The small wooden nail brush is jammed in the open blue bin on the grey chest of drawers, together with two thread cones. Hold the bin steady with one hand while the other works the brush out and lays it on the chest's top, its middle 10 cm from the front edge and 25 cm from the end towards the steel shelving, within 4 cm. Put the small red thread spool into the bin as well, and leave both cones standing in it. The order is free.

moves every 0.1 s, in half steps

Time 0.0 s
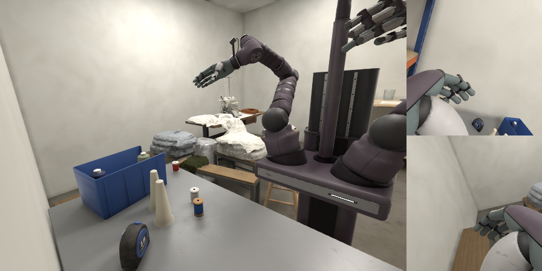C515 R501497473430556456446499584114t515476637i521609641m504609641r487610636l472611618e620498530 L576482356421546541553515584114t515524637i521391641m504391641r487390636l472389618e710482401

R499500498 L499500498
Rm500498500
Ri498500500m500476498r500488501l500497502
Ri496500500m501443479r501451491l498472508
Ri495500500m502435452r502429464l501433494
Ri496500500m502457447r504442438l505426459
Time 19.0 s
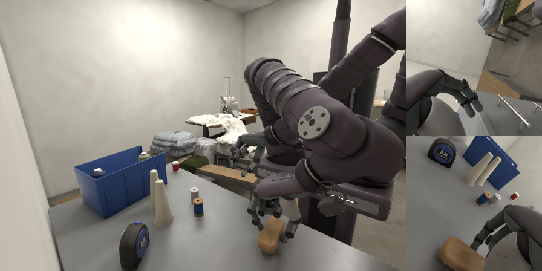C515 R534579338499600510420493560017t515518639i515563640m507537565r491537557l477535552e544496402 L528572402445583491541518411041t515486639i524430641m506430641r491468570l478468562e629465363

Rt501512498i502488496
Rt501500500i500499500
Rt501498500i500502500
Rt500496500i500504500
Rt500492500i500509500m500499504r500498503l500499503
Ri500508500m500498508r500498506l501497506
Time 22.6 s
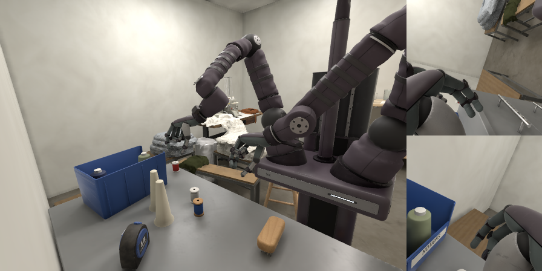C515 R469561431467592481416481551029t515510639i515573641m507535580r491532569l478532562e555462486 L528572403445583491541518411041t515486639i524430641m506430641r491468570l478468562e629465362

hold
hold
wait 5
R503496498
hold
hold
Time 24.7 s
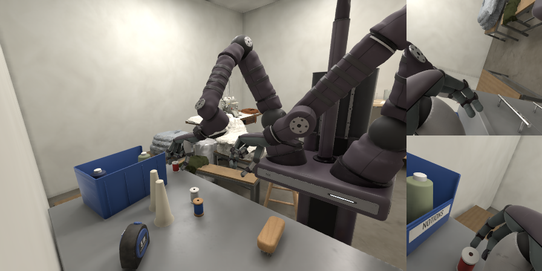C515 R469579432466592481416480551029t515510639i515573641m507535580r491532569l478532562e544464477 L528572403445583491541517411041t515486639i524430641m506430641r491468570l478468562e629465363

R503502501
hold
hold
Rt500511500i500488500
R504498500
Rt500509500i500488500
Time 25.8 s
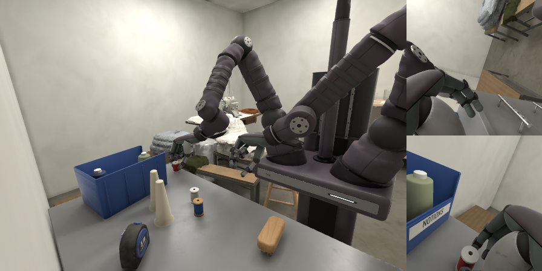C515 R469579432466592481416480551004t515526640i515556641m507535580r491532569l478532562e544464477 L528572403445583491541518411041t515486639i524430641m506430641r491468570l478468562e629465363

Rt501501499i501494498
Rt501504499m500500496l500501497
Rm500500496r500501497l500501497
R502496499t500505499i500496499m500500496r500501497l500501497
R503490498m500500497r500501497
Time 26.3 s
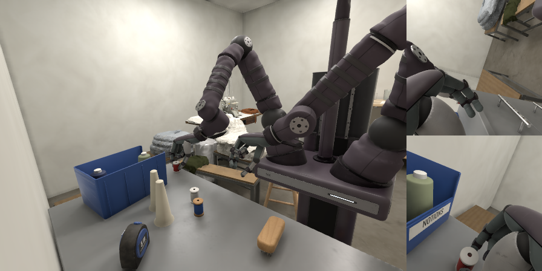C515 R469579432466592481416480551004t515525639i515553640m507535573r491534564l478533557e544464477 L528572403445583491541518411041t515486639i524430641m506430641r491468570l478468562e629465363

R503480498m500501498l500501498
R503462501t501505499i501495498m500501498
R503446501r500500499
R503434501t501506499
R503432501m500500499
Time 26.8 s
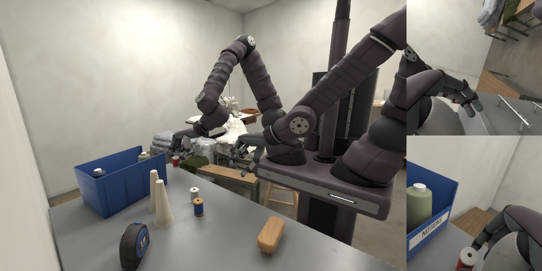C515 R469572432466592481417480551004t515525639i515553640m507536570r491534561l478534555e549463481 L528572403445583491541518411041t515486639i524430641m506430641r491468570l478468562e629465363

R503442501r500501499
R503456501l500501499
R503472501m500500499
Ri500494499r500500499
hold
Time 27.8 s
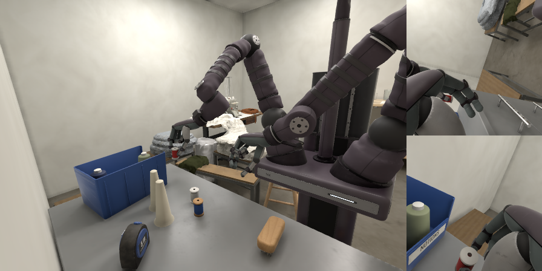C515 R469564432466592481416480551004t516525639i516553641m507536568r491535560l478535554e554462485 L528572403445583491541518411041t515486639i524430641m506430641r491468570l478468562e629465363

R474460471502498496500
R460440459503498494500
R447422445505496493500
R436410433504496491500
R430404427504494491500
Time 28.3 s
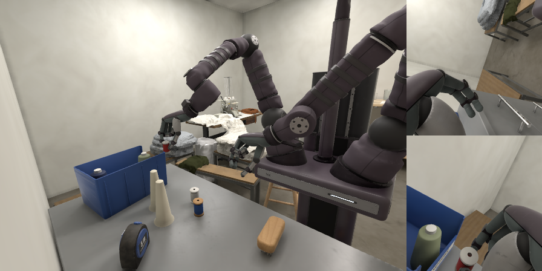C515 R461553424470594483415483550004t516525639i516553641m507536568r491535560l478535554e551462483 L528572403445583491541517411041t515486639i524430641m506430641r491468570l478468562e629465363

R425406423503494489500
R421422419505494488500
R416444415505494488500
R410472409505494488500
R408496405505494488500
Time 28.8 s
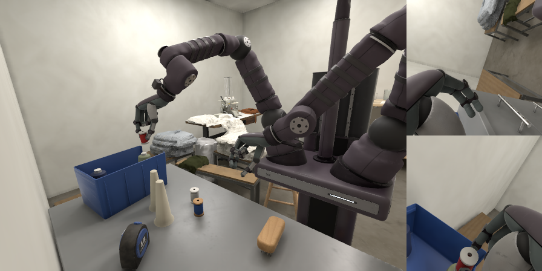C515 R446540408479597485412488546004t516525639i516553641m507536568r491535560l478535554e540466471 L528572402445583491541517411041t515486639i524430641m506430641r491468570l478468562e629465363

R413512409506494490500
R420518417506494490500
R439516434
R457512453502496496500
R476506475
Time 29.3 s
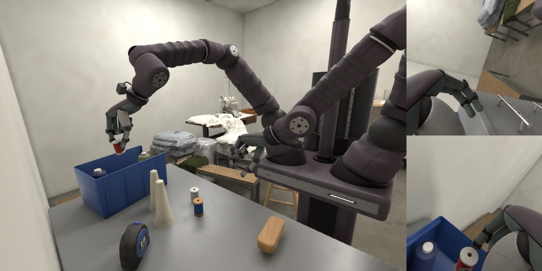C515 R431543393486598488410493543004t516526639i516553641m507536568r491535560l478535554e525476456 L528572402445583491541517411041t515486639i524430641m506430641r491468570l478468562e629464363

hold
hold
R502498499
hold
hold
R502506499
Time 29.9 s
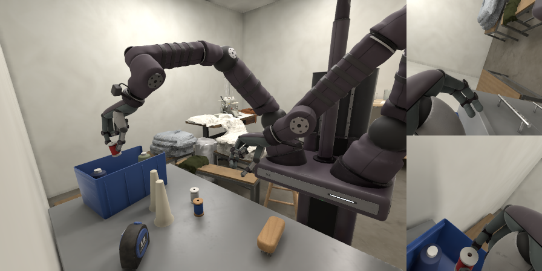C515 R429543391486598488410493542004t516526639i516553641m507536568r491535560l478535554e524477454 L528572403445583491541517411041t515486639i524430641m506430641r491468570l478468562e629465363

R503516501
R503536501
R504554502
R503574501
R503588501
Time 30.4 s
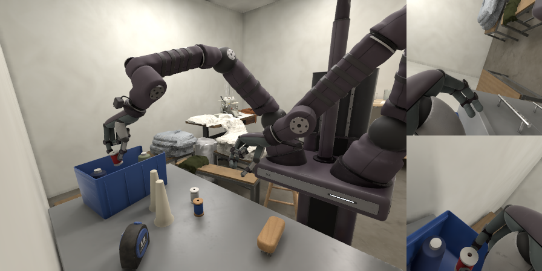C515 R429553392486598488410493542004t516526639i516553641m507536568r491535560l478535554e522478454 L528572403445583491541518411041t515486639i524430641m506430641r491468570l478468562e629465363

R503596501
R503600501
R503594501
R503588501
R503572501
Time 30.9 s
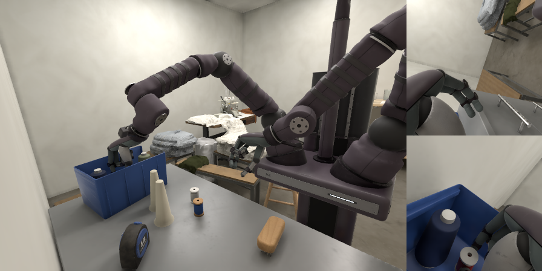C515 R429571392486598488410493542004t516526639i516553641m507536568r491535560l478535554e518483451 L528572403445583491541517411041t515486639i524430641m506430641r491468570l478468562e629465363

R503558501500502500500
R504538500
R503522501
R503510501500500500500
hold
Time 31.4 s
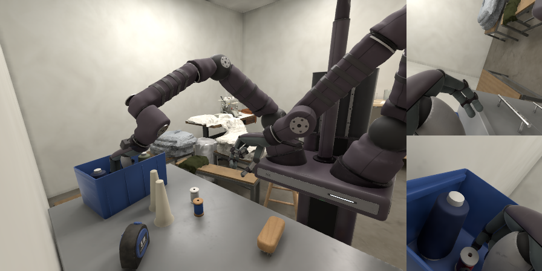C515 R429578392487598488410493543004t516525639i516553641m507536568r491535560l478535554e517485449 L528572403445583491541517411041t515486639i524430641m506430641r491468570l478468562e629464363

hold
hold
Rt501503499i500497499
Rt500501500i500500501
Rt500498500i500502500
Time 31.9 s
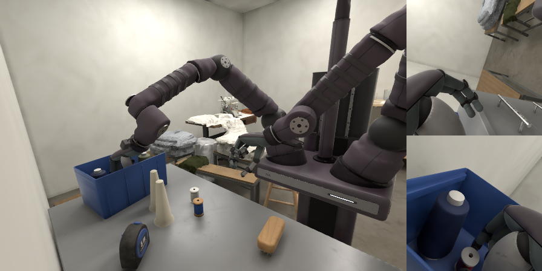C515 R429578392487598488410493543005t516525639i515554641m507536568r491535560l478535554e516485449 L528572403445583491541518411041t515486639i524430641m506430641r491468570l478468562e629465363

Rt500496500i500504500
R503498501t500489500i500513499m500499503r500499503l500499502
Rt500487500i500517500m500499507r500498506l500498505
Rt500492500i500513500m499500508r500499507l500498505
Rm499500507r500499506l500498505
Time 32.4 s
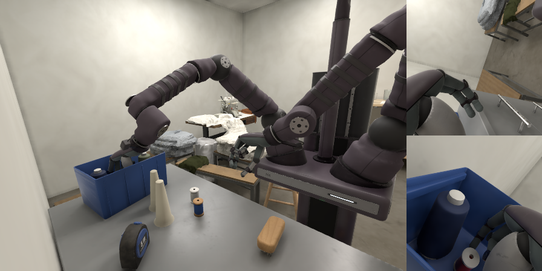C515 R429578392487598488410493543026t515512639i515571641m507535576r491533566l478532559e516485449 L528572403445583491541518411041t515486639i524430641m506430641r491468570l478468562e629465363

Rr500499504
Rm500500502l500500502
R503494501m500500501l500500501
R503488501r500500501l500500501
R503472501
R502450499
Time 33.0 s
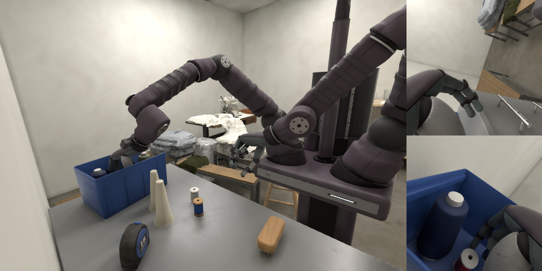C515 R429577392487598488410493543026t515512639i515572641m506535579r491532570l478532562e517485449 L528572403445583491541518411041t515486639i524430641m506430641r491468570l478468562e629465363

R502422499
R502396499
R505376501498500504500
R512370505495500507500
R518372508493500516500
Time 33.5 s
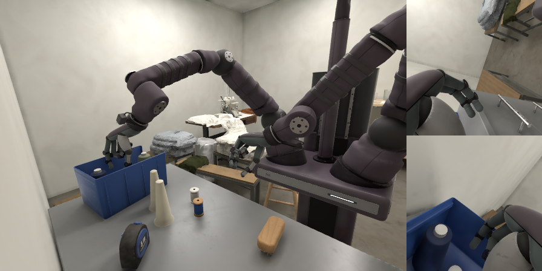C515 R430558392485598487410492543026t515512639i515572641m506535579r491532570l478532562e521480454 L528572403445583491541518411041t515486639i524430641m506430641r491468570l478468562e629464363

R527380510489500525500
R531396514486500531500
R534412515483500535500
R531432514484500532500
R525450511487500526500
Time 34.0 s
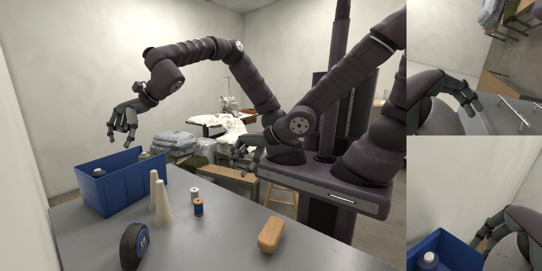C515 R434539394467592478413479544026t515512639i515572641m506535579r491532570l478532562e533470462 L528572403445583491541518411041t515486639i524430641m506430641r491468570l478468562e629465363

R517468506491500517500
hold
hold
hold
hold
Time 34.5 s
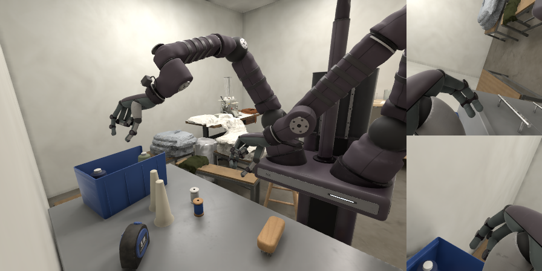C515 R435535394460588475414475545026t515512639i515572641m506535579r491532570l478532562e536468465 L528572403445583491541518411041t515486639i524430641m506430641r491468570l478468562e629465363

hold
hold
hold
hold
hold
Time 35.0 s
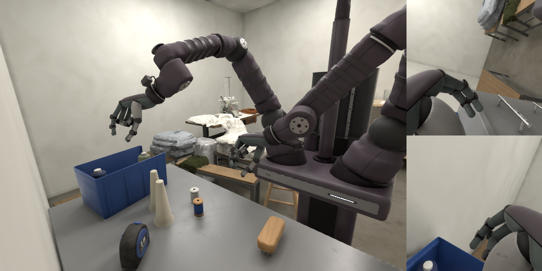C515 R435535394460588475414475545026t515512639i515572641m506535579r491532570l478532562e536468465 L528572403445583491541518411041t515486639i524430641m506430641r491468570l478468562e629465363

hold
hold
hold
hold
hold
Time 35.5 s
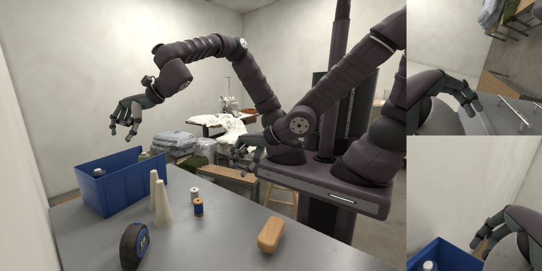C515 R435535394460588475414475545026t515512639i515572641m506535579r491532570l478532562e536468465 L528572403445583491541518411041t515486639i524430641m506430641r491468570l478468562e629465363

done
